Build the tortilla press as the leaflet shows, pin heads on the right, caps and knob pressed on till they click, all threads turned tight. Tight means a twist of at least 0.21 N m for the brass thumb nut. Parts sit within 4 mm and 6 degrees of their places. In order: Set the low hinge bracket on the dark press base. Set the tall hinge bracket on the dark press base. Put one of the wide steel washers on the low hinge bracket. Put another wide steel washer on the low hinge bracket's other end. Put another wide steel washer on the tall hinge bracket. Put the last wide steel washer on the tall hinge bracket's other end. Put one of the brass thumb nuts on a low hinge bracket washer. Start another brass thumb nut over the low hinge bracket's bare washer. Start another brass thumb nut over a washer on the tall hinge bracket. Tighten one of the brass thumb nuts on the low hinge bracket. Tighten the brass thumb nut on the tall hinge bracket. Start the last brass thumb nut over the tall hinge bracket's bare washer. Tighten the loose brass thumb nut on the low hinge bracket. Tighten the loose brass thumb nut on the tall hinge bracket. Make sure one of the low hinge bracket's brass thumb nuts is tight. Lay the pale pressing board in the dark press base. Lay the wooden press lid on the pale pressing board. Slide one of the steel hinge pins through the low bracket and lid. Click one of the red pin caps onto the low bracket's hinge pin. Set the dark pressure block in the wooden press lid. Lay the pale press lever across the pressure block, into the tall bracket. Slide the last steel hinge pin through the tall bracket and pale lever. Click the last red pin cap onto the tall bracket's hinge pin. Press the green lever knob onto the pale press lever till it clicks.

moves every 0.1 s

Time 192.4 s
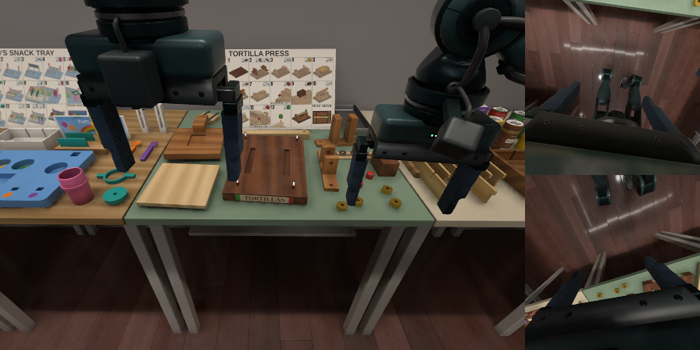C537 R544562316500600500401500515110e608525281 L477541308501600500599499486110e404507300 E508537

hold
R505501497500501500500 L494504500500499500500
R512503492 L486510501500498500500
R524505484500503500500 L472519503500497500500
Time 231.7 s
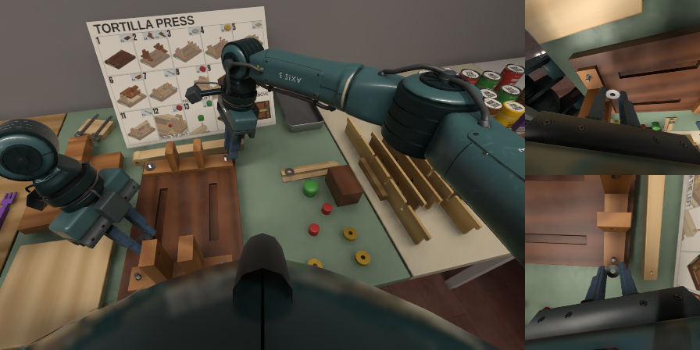C551 R481611358481598492462500593023e548550314 L449606300537592489531498595023e367541261 E500551

L482508474499505500500
L490511487499503500500
L496508495499502500500
hold
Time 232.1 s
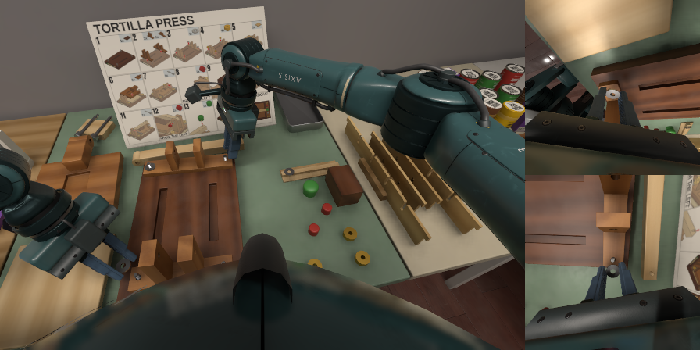C551 R481611358481598492463500593023e548550313 L442610290537592486538499593023e365541252 E500551

hold
hold
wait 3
R494501499 L507502496
R489502498500500501500 L514504493
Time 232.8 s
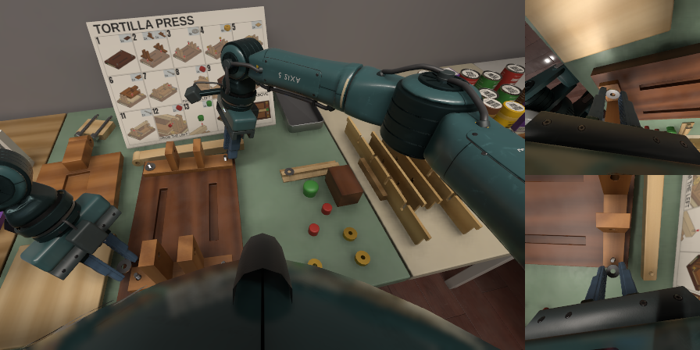C551 R480611358481598492463500593023e547550313 L443610289537592486538499593023e365541253 E500551

R489503497 L512504494
R493503498 L507503497
L503503498
R500502500 L501503500
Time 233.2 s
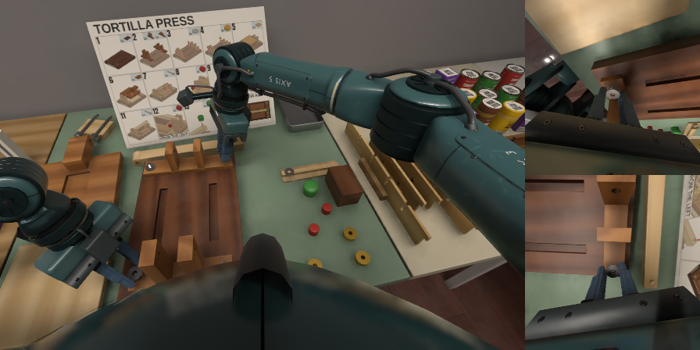C551 R477612357480598492463500593023e544550313 L447612287537592486538499592023e366542256 E500551

R500504500 L500503500
R500505500 L500504500
R500505500 L500505500
R500505500 L500505500
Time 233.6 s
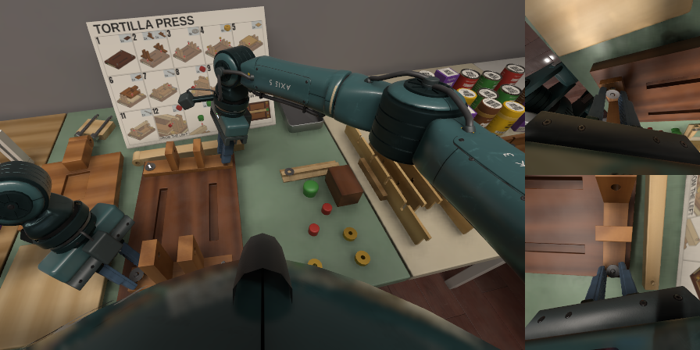C551 R477614357480598492463500593023e544551313 L447614287537592486538499592023e366543256 E500551

R500506500 L500504500
R500505500
hold
hold
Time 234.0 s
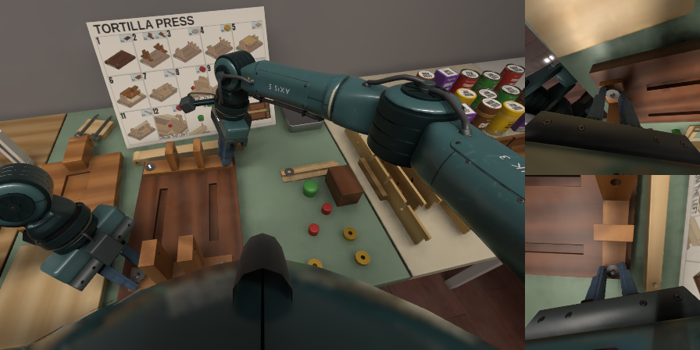C551 R477616357480598492463500593023e544552313 L447614287537592486538499592023e366543256 E500551

R500501500500500500510 L500501500500500500510
hold
hold
R500501500
hold
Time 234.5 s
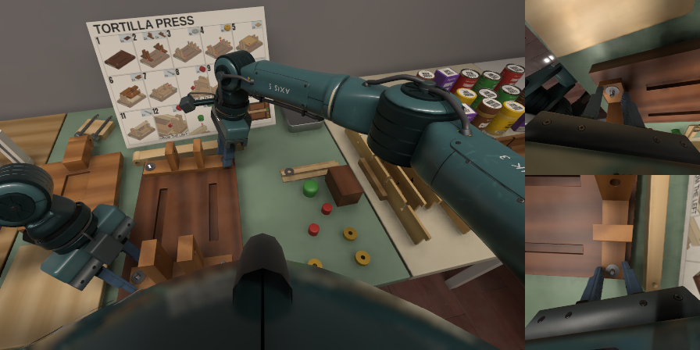C551 R477616357480598492463500593033e544552313 L447614288537592486538499592033e366543256 E500551

hold
R500493500 L500491499
R501484500 L500480499
R507480499500501500500 L500471500
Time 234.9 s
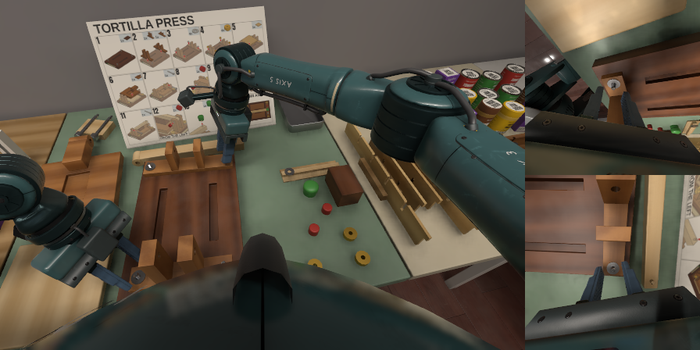C551 R477613357480598492463500593033e545551313 L447610287537592486538499592033e366542255 E500551

R516482499500503500500 L500465501
R530492498500504500500 L500463500
R542503497500505500504 L501462500500501500500
R550510496500506500500 L503461502503506500500
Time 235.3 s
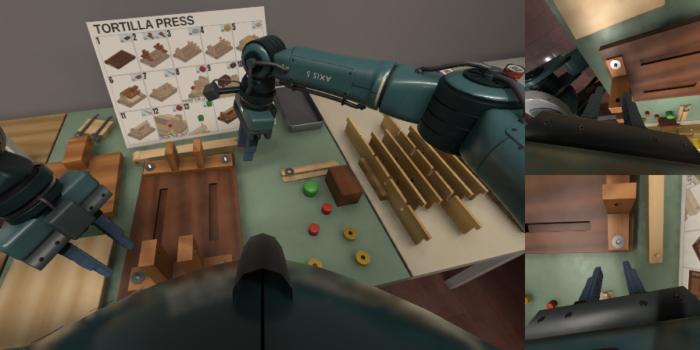C551 R492610355480598494469499595037e560549314 L447592287537592486540498592033e365539253 E500551

R553513496500507500500 L507460504505512501500
R549513496499506500500 L519464509507517501500e509488534
R541511497499505499500 L531472515509521501500e516484551
R528508498500504499500 L544483520510524502500
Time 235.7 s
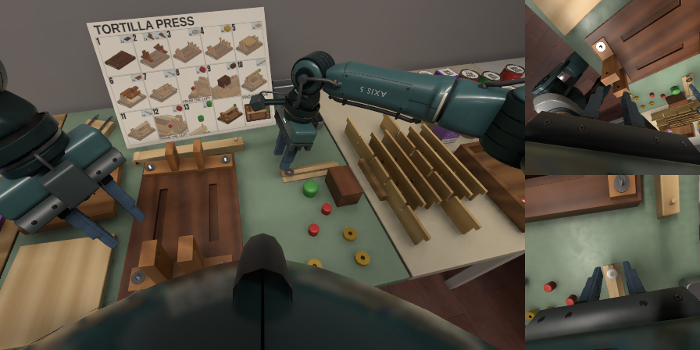C551 R512615354480598496478500598037e580551310 L457578292531594488563489576033e369534266 E500551

R517505498 L554492522510527503509
R508502499 L559497518510529503500
L562499512510529502500
L563500502510529502500e566486551
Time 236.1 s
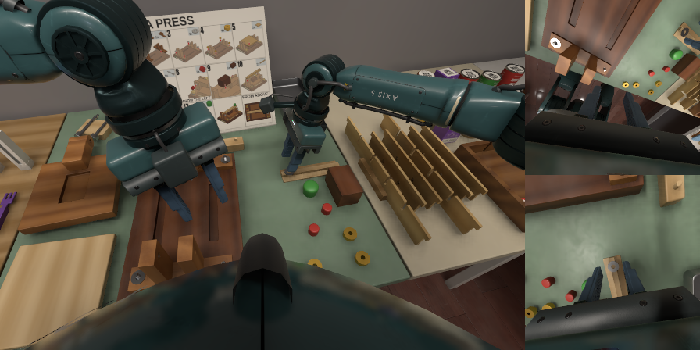C551 R515616353480598496479500598037e583551308 L480577298523597490588484545042e393529298 E500551

L561501492509529503500
L557505485508528503500
L551511482507527503500
L541525484506526503500
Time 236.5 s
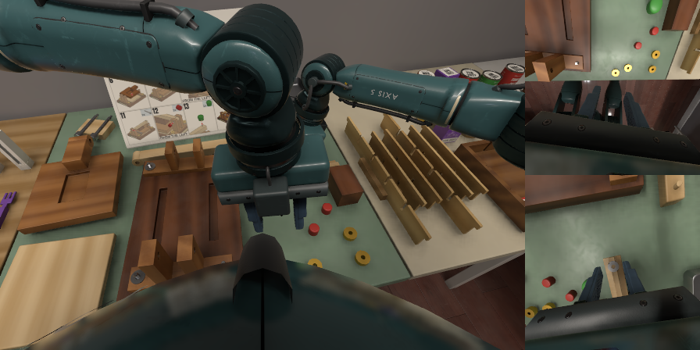C551 R515615353480598496479500598037e583551308 L507580292513599495599487496042e424524312 E500551

L531540487505526503500
L520553492505528504500
L512559496504529504500e531525503
L505557498503527504500
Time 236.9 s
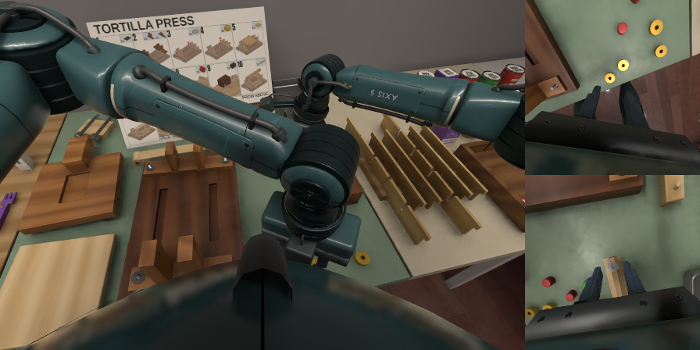C551 R515616353480598496479500598037e583552308 L515604288504600498589495455042e442534315 E500551

L500550499503524504500
L499536500502517503500
L500522501501510502500
L500510500
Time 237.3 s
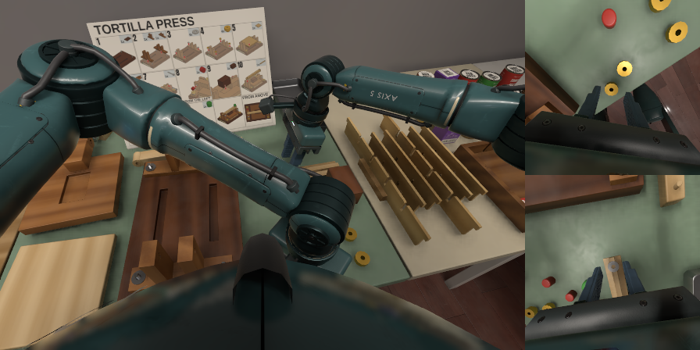C551 R515616353480598496479500598037e583552308 L515618288500600500577500436042e448542315 E500551

L499502500500501500500
L499500500
hold
hold
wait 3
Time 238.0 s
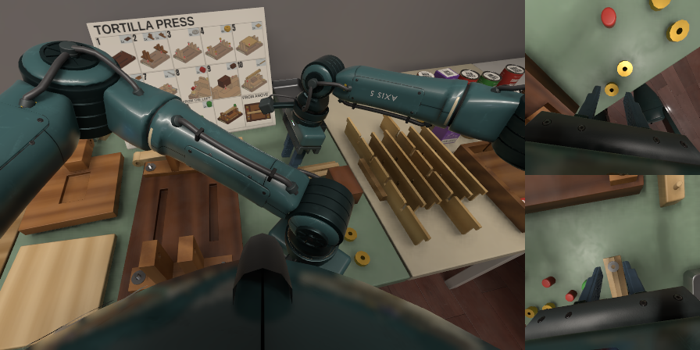C551 R515616353480598496479500598037e583552308 L514618288500600500577500436042e448542315 E500551

R501509500500501500500 L499507499
R501519500 L498515497
R500521500 L498517498
R500518500 L499514499
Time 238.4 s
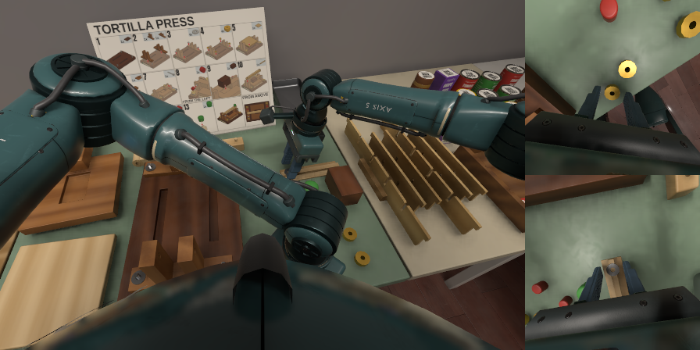C551 R515623353480598496480500598037e583555308 L514624287500600500577500436042e448545315 E500551

R500510500 L500508500
hold
hold
R500500499500500500463 L500500500500500500460
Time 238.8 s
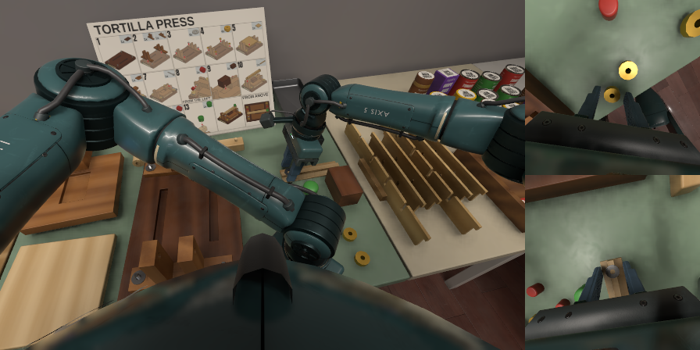C551 R515625353480598496480500598036e582556308 L514625287500600500577500436042e448546315 E500551

L500500500500500500460
R500500500 L500500500500500500461
hold
hold
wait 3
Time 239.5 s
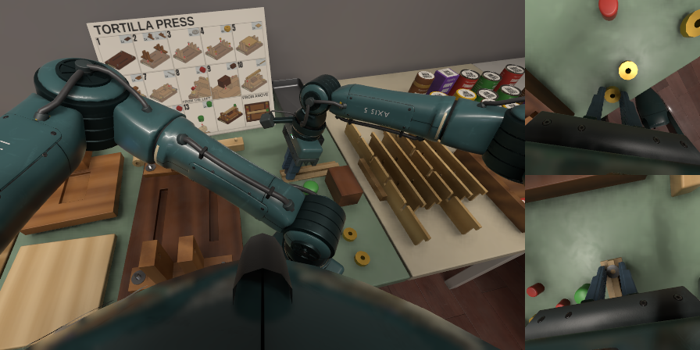C551 R515625353480598496480500598023e582556308 L514625287500600500577500436027e448546315 E500551

L499491500
L497482502
L490477509
L481477518
